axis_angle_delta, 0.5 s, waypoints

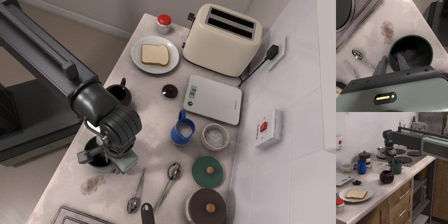R 316 -718 38, -12 -3 -99, -29 96 1, 33. Camera 293 -872 703, 34 33 -88, 87 -46 17

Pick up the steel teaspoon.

position: 0.5 -0.2 6.6; rotation: -0.31 0.95 0.04 35.4
